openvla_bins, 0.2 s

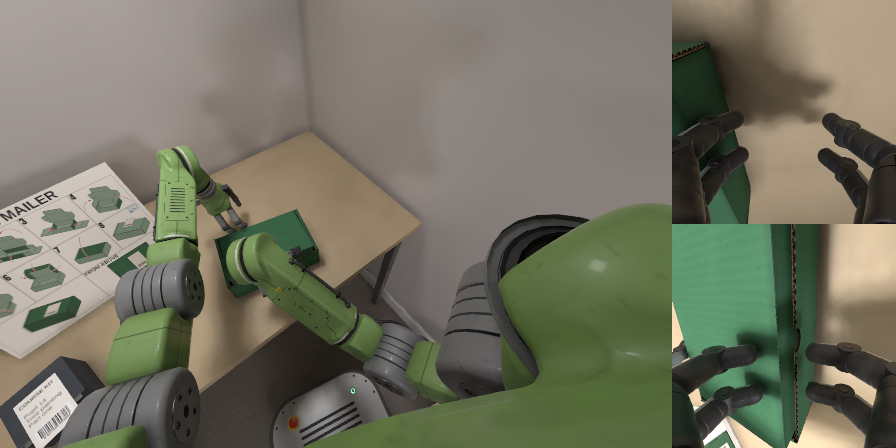R -185 115 694, -19 22 96, 39 91 -13, 36, tips 18 -28 129, 18 24 129, -18 26 129, -18 -26 128. L -310 -24 815, 16 42 89, -40 -80 45, 68, tips 18 41 147, 18 -43 147, -18 -41 146, -18 41 147. Base. Camera 713, 0 -59 -81

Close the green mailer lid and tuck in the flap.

131 140 134 103 137 121 79 128 126 128 128 129 128 128 129 128 128 126 128 128 128 128 128 128 128 136 128 128 128 128 129 128 128 128 128 128 128 128 128 128 128
